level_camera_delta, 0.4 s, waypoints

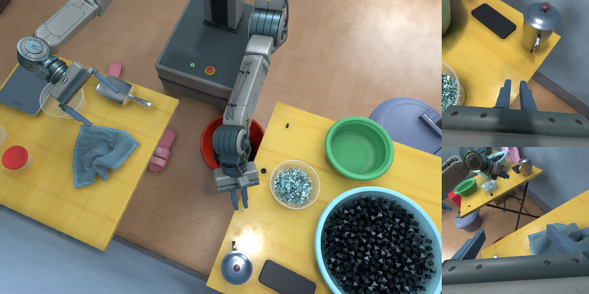R -361 749 371, 72 48 -50, -66 25 -71, 110. L 27 842 110, 13 76 -63, -98 0 -20, 15. Camera 919, -3 95 31, 100 3 0

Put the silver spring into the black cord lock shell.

R501522500 L500526499
